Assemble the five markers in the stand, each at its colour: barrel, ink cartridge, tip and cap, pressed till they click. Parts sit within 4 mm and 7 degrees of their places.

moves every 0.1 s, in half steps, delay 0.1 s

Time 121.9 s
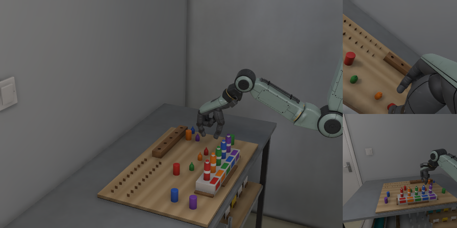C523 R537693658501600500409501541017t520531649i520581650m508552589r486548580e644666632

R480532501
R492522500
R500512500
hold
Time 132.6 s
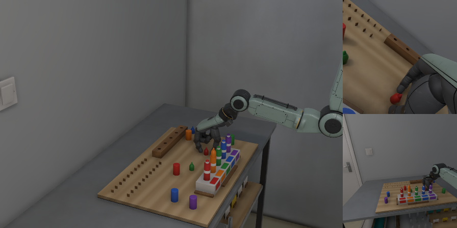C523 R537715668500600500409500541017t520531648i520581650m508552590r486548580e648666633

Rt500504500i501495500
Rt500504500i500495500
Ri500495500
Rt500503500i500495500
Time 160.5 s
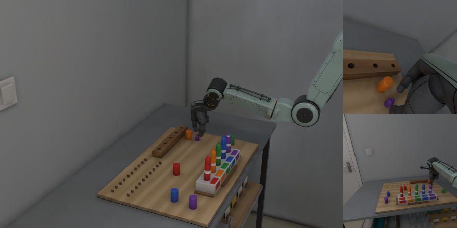C523 R530710699500600500464500593017t519531649i520582650m508553589r486548580e625660642

R500528500500500500500
R502514500
hold
hold
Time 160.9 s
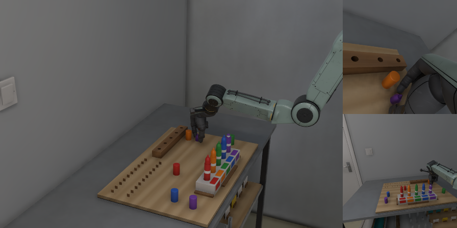C523 R530715699500600500465500594017t519531649i520582650m508553589r486548580e625660642

hold
Rt500504500i500495500
Rt500505500i500494500
Rt500505500i500494500
Rt500504500i501493500
Rt500504500i501494500
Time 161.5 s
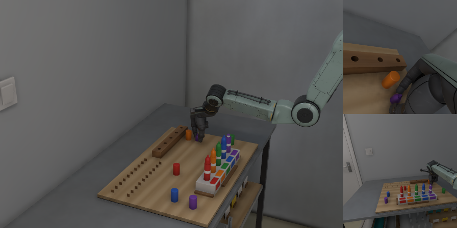C523 R530715699500600500465500594011t519535649i521577651m508553589r486548580e625660642

Rt500504500i501493500
Rt500501500i500497499
Rt501505498i501493497m500499499r500500499
Rt501510497i502489496m500500496r500500496
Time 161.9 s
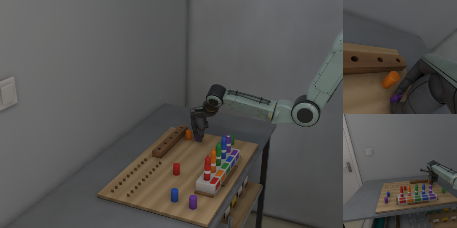C523 R530715699500600500465500594006t519537649i521572651m508553589r486548580e625660642

Rt501514496i502488496
R500490500m500500496r500500496
R500470500i502488496m500500496r500500497
R506448490500498500500r500500497
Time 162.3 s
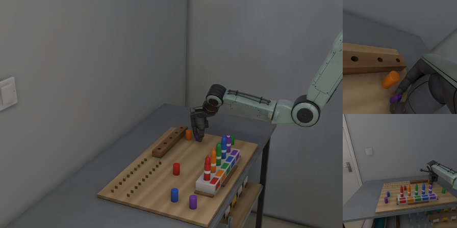C523 R530714699500600500465500594004t519538648i521571650m508553585r486548575e625660642

R519434473500496500500m500500496r500501497
R532434453500492500500
R544444434500488498500m500500496r500501497
R551454422500486498500
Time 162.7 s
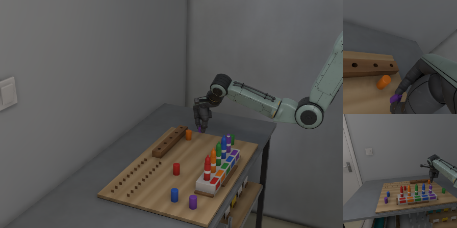C523 R534701693499600500462499592004t519538648i522571650m508553581r486549572e629662639

R553456420498486498500t502512496m500500497r500501497
R551456420498486498500m500501497
R551456420498486498500
R551458422498486498500r500501499
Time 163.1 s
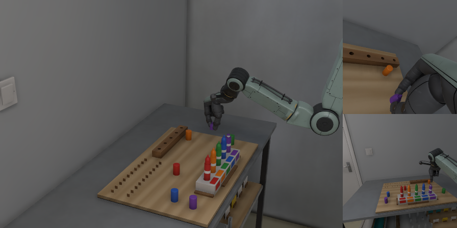C523 R545690676500600501452499588004t520539648i522571650m508553577r486550569e641665633

R551458424498486498500
R544470434498488498500
R530490453498492498500
R519504471498494498500
